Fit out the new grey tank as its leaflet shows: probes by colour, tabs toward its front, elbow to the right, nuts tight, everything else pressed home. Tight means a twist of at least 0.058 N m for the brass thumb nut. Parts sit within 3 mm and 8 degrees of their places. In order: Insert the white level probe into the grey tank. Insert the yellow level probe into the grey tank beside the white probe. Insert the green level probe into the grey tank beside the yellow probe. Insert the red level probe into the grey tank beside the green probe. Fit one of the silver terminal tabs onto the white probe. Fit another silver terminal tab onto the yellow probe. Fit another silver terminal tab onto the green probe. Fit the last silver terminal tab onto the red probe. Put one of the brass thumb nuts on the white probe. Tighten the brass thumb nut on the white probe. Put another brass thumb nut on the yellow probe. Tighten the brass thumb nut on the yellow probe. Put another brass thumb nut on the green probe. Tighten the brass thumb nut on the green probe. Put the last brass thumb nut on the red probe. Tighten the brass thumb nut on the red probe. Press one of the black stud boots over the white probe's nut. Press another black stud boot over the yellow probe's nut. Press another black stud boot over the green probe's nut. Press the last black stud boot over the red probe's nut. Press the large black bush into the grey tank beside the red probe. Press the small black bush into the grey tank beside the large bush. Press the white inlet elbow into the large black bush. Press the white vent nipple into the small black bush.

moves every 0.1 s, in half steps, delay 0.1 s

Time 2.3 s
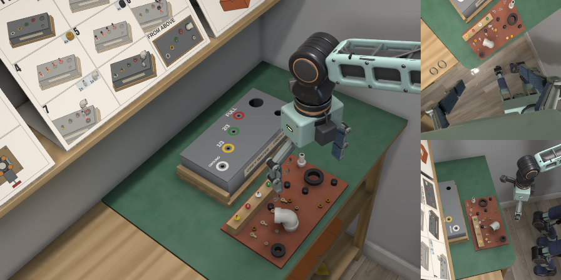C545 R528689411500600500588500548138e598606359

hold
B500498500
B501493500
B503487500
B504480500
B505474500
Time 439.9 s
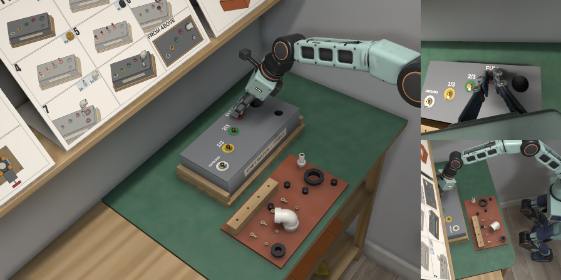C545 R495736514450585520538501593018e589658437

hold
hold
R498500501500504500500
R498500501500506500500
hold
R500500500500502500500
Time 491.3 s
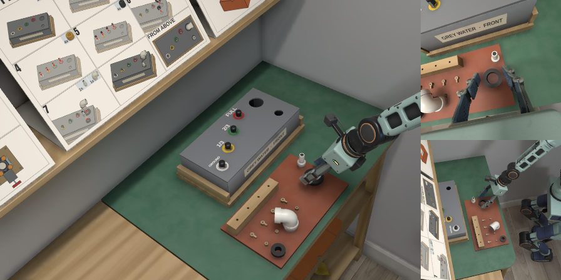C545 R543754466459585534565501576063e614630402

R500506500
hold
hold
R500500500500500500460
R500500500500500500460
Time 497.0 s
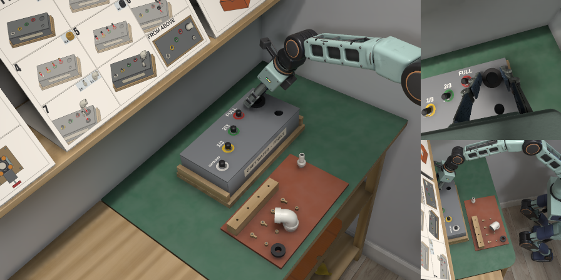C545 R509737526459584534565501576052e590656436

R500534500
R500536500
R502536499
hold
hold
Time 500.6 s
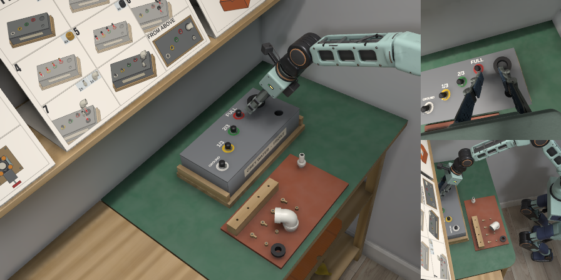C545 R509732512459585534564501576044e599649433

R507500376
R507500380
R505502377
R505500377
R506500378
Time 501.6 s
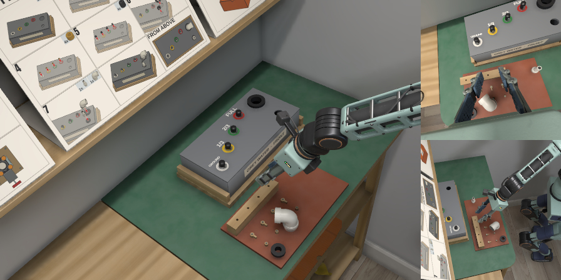C545 R512732445459584535565500576044e609629392

R505506381
R505518381
R505542396
R502564421
R502578452
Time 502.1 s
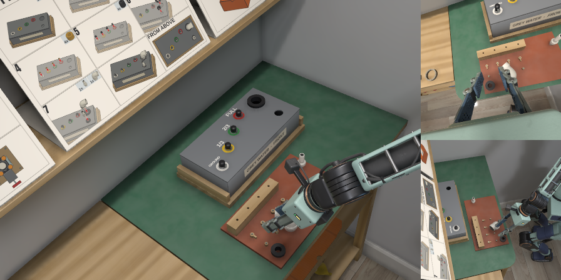C545 R513738415459584535565499576044e613627384

R501572476497500499500e448512521
R501552491
R499524498
R502508499
hold
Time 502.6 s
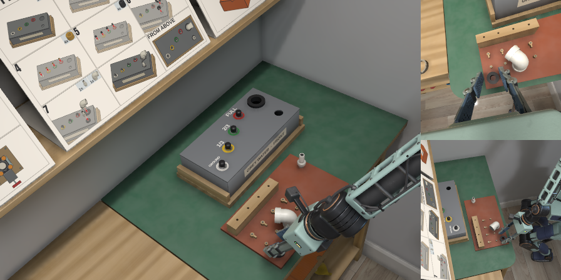C545 R513752411459584535565500576044e603630387

R500500500
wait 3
R500502500
hold
R498508501
R498512501
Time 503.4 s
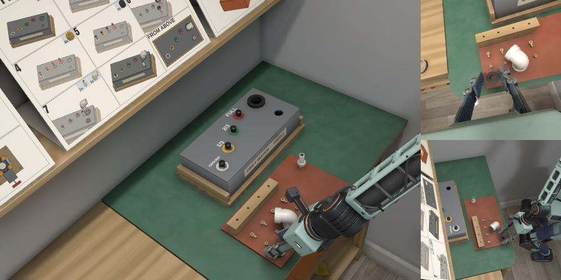C545 R513752411459584535565500576044e603630387

R498512501
R501512502
R501510502
R500506500
hold
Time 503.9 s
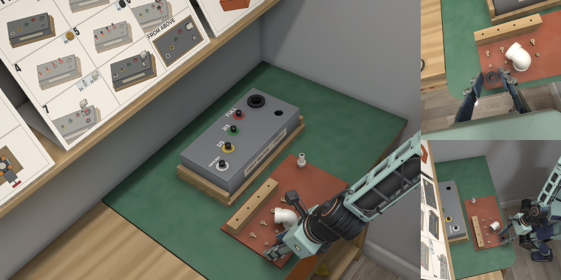C545 R513755411459584535565500576044e600630388

hold
R501500502500500500460
R500500500500500500460
R500500500500500500460
R500500500500500500461
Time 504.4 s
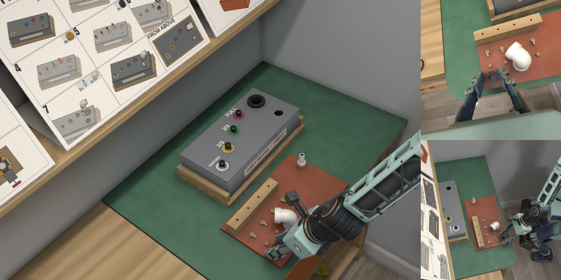C545 R513755411459584535565500576034e600631388

hold
hold
hold
hold
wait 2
Re501502513
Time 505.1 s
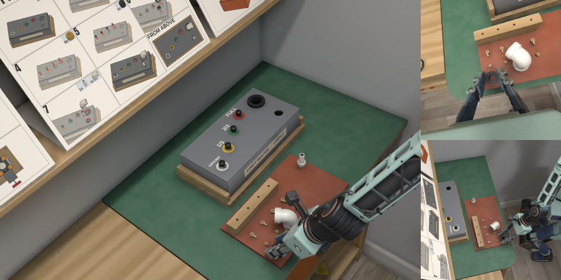C545 R513755411459584535565500576032e600631388

R500498500
R501490502
R500476500
R502448510
R503420527
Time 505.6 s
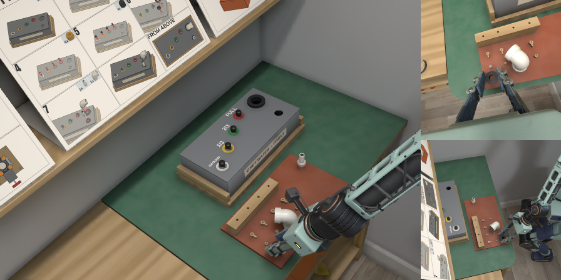C545 R513751411459584535565500576032e602630389

R506410556
R507414584
R509442605
R512470616
R513490620
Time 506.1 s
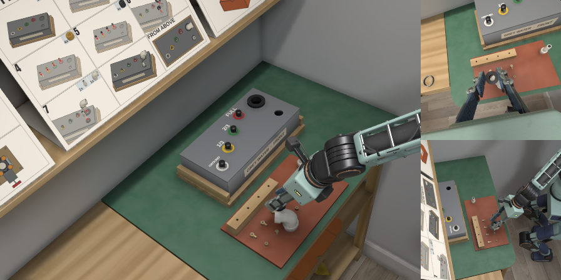C545 R515732431460585534565500576032e616627385

R514496622
R513500620e487508551
R513500620e490512558
R513500620e491514562
R512500616e492518564
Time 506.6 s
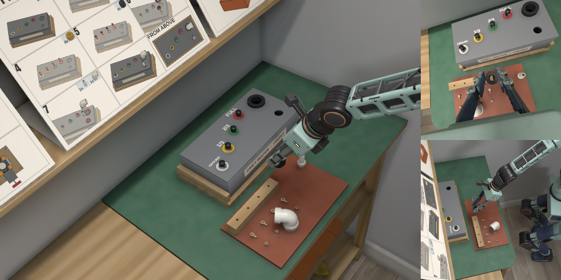C545 R519731464460585533564501577032e613629398

R513500620e494522570
R512500618e497524571
R512500616e498528572
R512500616
R511500606
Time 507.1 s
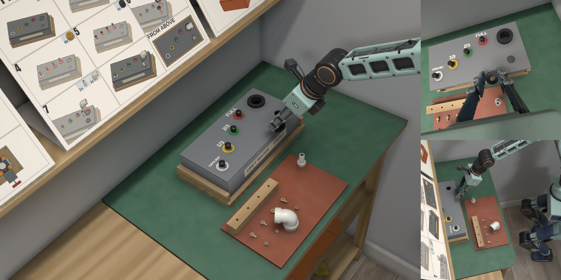C545 R522731496460586533564501577032e611636418

R509500589
R507500558
R503500529
R501506508
R501512502
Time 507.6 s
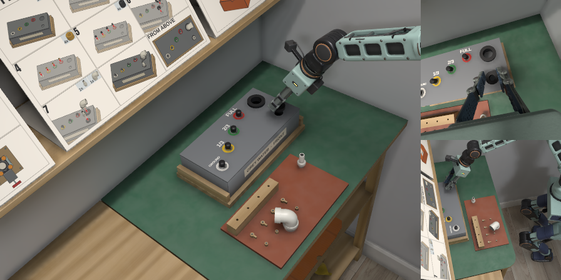C545 R525731514459585533564501577032e611643430

R500510500
hold
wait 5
R500502500
R500504500
R500506500
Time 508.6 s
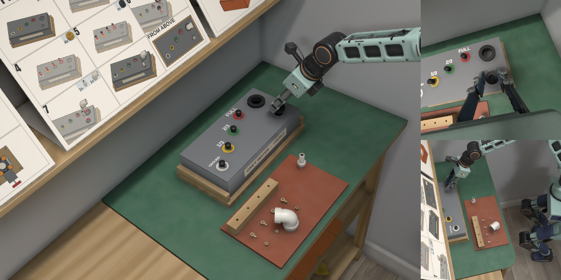C545 R524733514459585533564501576032e610643431

R500508500
R500512500
R500512500
R500508500
R500506500
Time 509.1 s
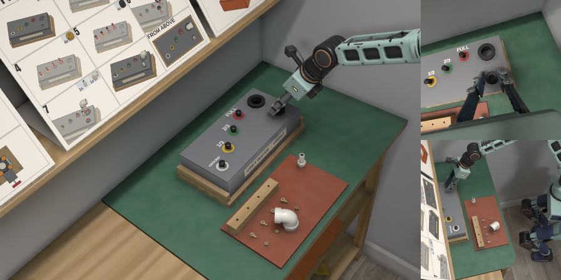C545 R524735514459585534564501576032e610644432

R500504500
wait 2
R500502500
R500504500
R500508500
R500514500
R500520500
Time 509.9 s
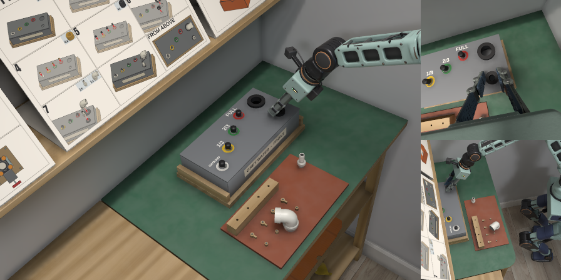C545 R524736514459585534564501576032e610644432

R500524500
R500530500
R500534500
R500536500
R500536500
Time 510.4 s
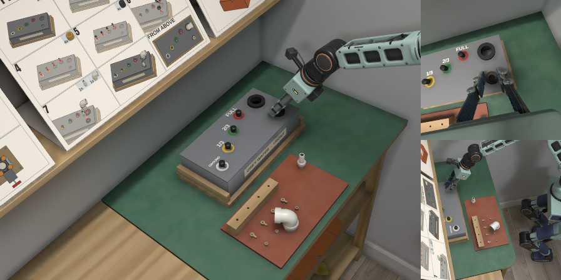C545 R524737514458584535564501576032e610644432

hold
hold
R500528500
R500520500
R500512500
R500506500
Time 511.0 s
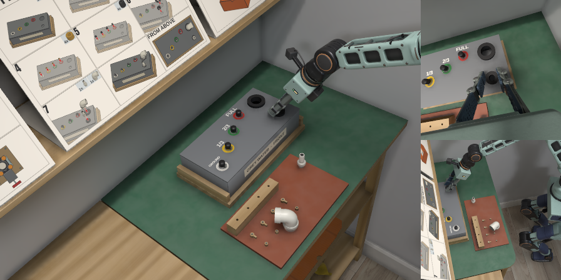C545 R524737514458584534564501576032e610644432

R500500500
R502498499
hold
R502498499500502500500
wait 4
R500500500500500500514
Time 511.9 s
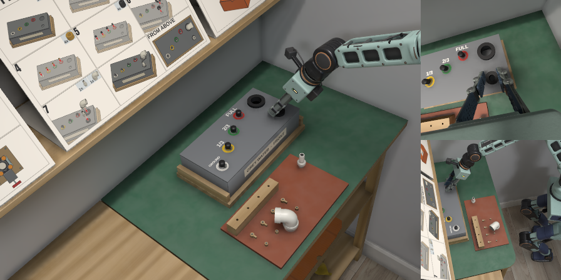C545 R524737514459585534565501576032e610644432

hold
hold
hold
hold
hold
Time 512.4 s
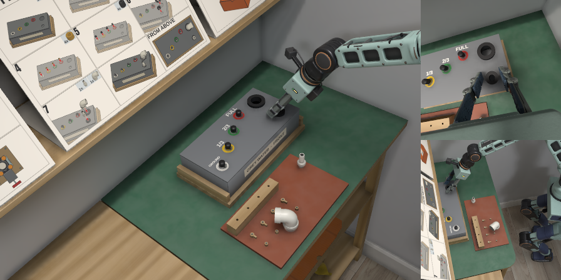C545 R524737514459585534565501576046e610644432

R500486494500496500500
R499476483500488500526
R501478461500472500500
R497488436500454500500
R496494417500440500500
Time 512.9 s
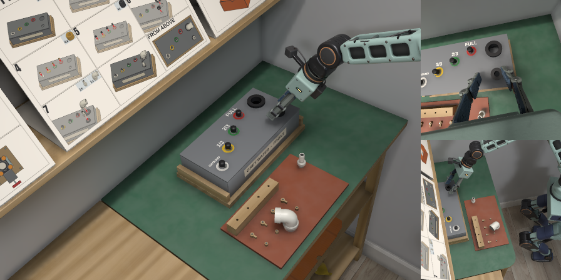C545 R524733508455585528552500585064e614643431

R495498405498430501500
R496500402498426501500
R494500403498426501500
R494500401498426501500
R495502400498426501500
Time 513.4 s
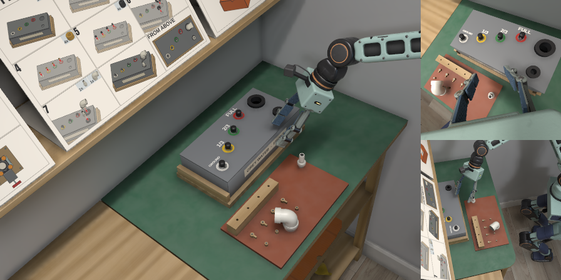C545 R523732482447585495491500600072e627645436

R495502400498426501500
R495502400498426501500e495538539
R495500400498428501500e481538538
R495500400497428499500
R495500400499426498500
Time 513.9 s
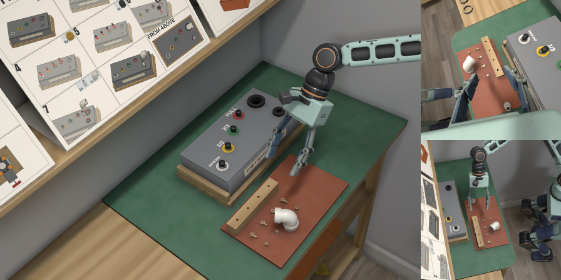C545 R522732456461584463430500571072e628653445

R495502405500428500500
R496502413498436501500
R497504425498446501500
R498518453500464500500
R499532477500482500500
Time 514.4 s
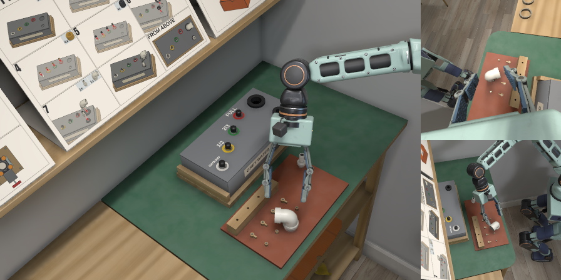C545 R521732433489584448402499520072e614660450

R501534491
R500528496
hold
R498504501
hold
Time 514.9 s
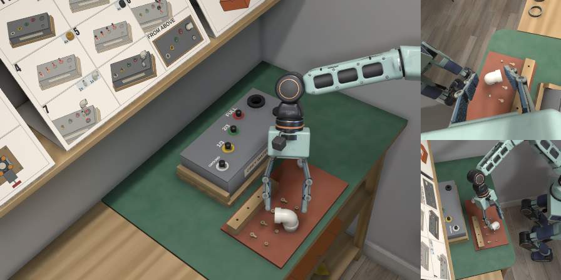C545 R521739431491584447401499515072e611663452

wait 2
R500502500
R500504500499498498500
R501510502
R501516502
R500524500
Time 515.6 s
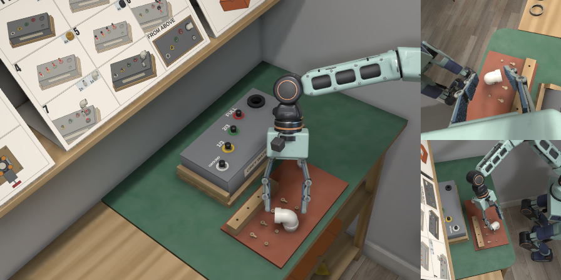C545 R521741431492584447401500515072e610664452

R500530500
R500532500
R500530500
R500526500
R500522500
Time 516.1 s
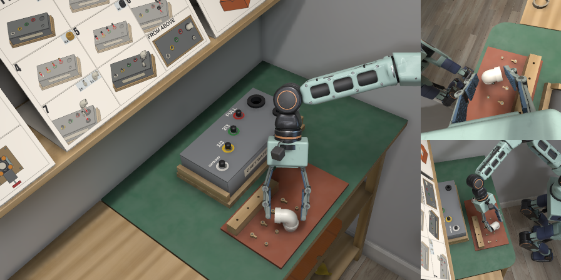C545 R521749431492584446401500515072e609667454

R500514500
R500508500
hold
hold
R500500500500500500460
R500500500500500500460
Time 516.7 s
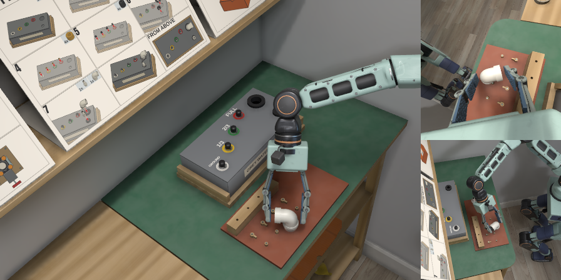C545 R521751431492584447401500515072e609669455

R500500500500500500460
R500500500500500500460
R500500500500500500460
R500500500500500500490
R500500500500500500490
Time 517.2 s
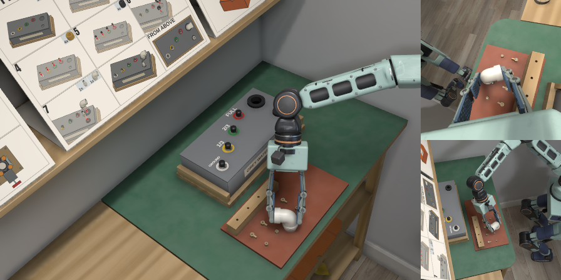C545 R521752431492584447401500515053e609669455

R500500500500500500490
hold
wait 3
R500488500
R501470502
R501440513500508500500
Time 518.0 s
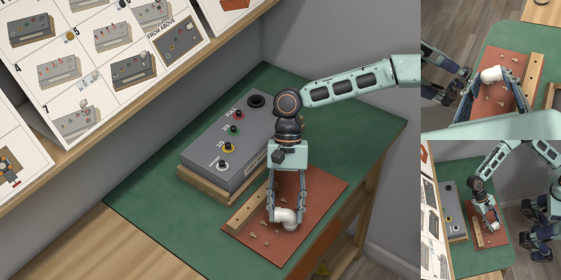C545 R521750431492584447401500515053e609668454

R497418529500518500500
R495406556500536500500
R491412582500552500500e542466481
R492436601500562500500
R490466610500568500500
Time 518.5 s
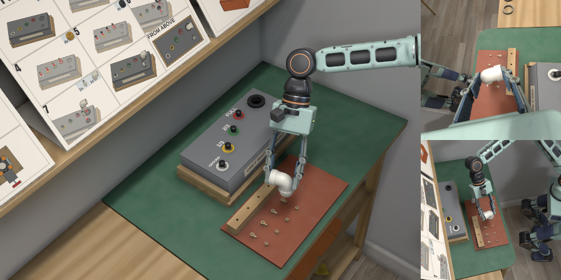C545 R520728445476585452411500545053e617659449

R488488613500570500500
R489496615500572500500
R491500614500572500500
R490500612503570501500
R490502610503570501500
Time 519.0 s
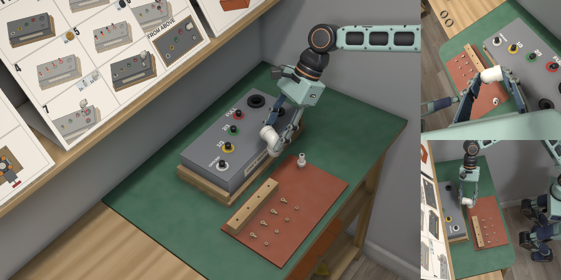C545 R517725476452584476457502590053e623654445

R488500613502572499500
R488500613502570499500
R490500610502570499500
R490502610502572499500
R489500609504570498500
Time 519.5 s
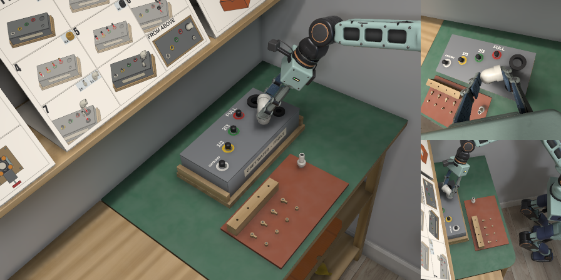C545 R514725506448585510522502598053e617651442

R489500600504562498500
R491500584504552498500
R494502554504536500500
R496502526503518501500
R499508509
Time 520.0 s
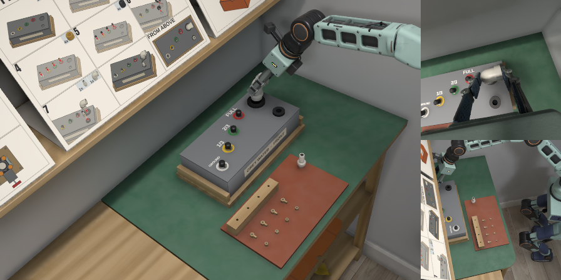C545 R512725528459585533564501577053e602655441

R499516503
R499512498
R499504498
hold
hold
hold
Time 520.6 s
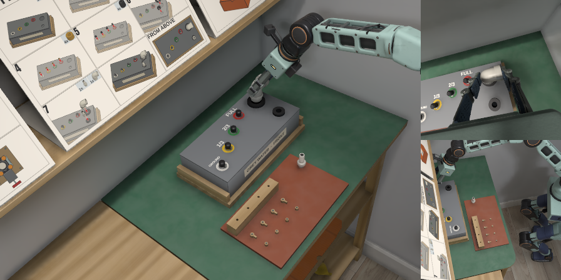C545 R512728528459585534565501576053e601656441

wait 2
R499500498500502500500
R497502499
R498506501
R500510500
R500512500
R500512500
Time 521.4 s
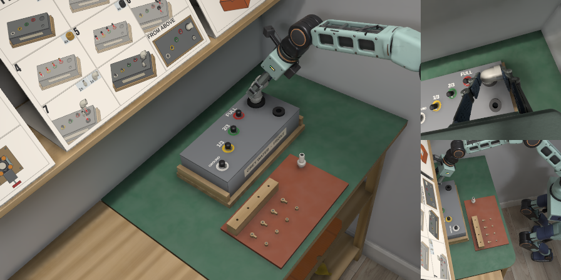C545 R512729528459585534565501576053e600656441

R500514500
R500514500
R500508500
R500506500
hold
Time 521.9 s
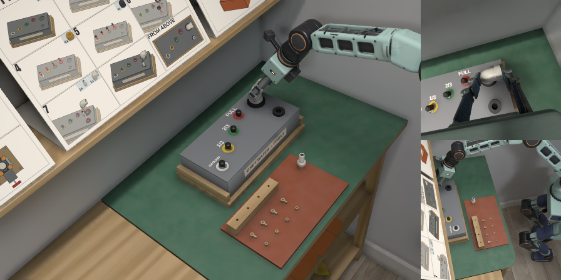C545 R512732528459585534565501576053e600656442

R500500500
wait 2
R500502500
R500504500
R500510500
R500514500
R500520500
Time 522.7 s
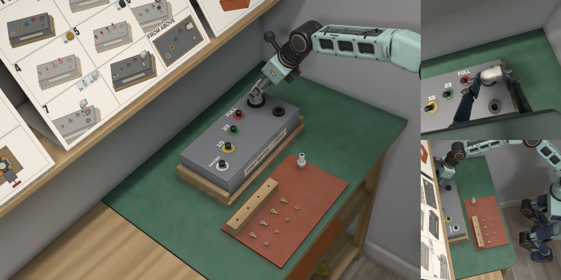C545 R512732528459584534565501576053e600656442

R500526500
R500532500
R498536501
R498538501
R498540501
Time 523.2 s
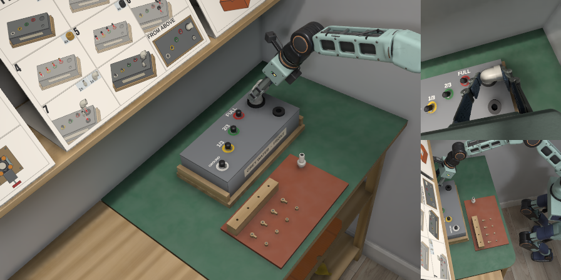C545 R512733528458584535565501576053e601656442

hold
R498538501
R498530501
R498522501
R498514501
R498506501
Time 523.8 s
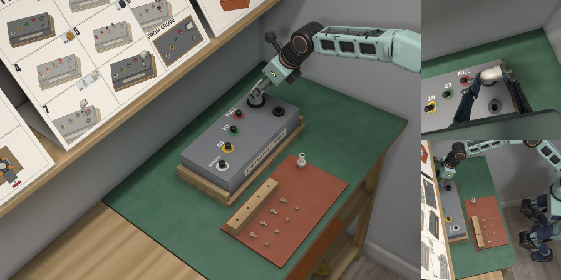C545 R512733528458584535565501576053e601656442

R498500501
R498498501
R498496501
hold
hold
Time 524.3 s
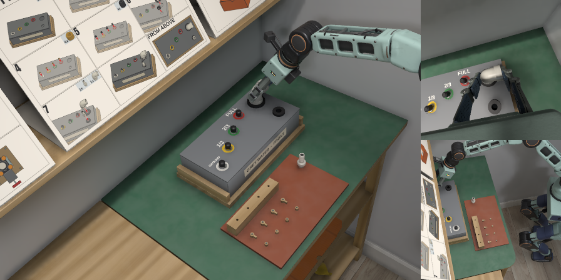C545 R512733528459585534565501576053e600656442

hold
hold
R498498501
R498500501500500500521
Re504502505
R500500500
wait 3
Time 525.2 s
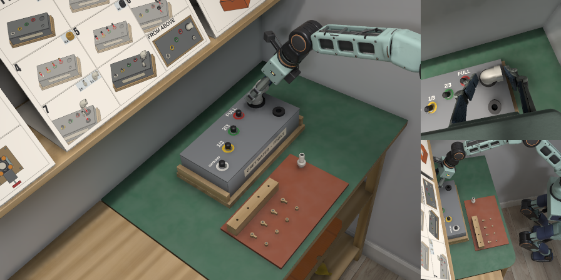C545 R512733528459585534565501576074e601657443

R500486500
R501470497
R507448486
R516438470499500498460
R531454439499500498460
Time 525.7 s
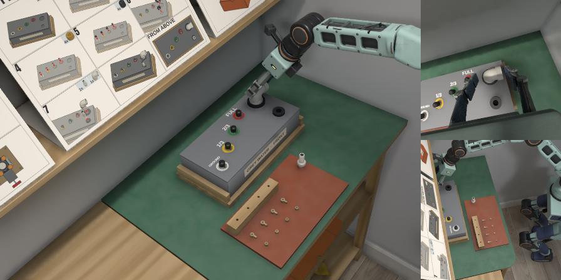C545 R513725526459585534565501576074e602654441

R545480414500500500460
R554496400500500500461
R557500392
R559512387
R559526387
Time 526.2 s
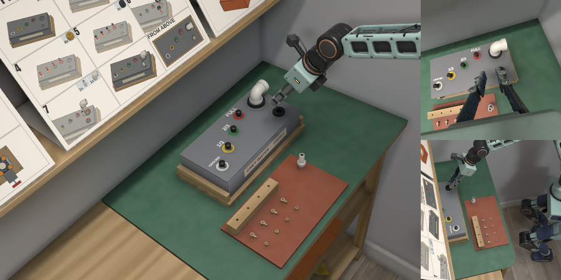C545 R526720501459584535565500576028e613637421

R550552401
R545578414
R529586445
R516582470
R504560490
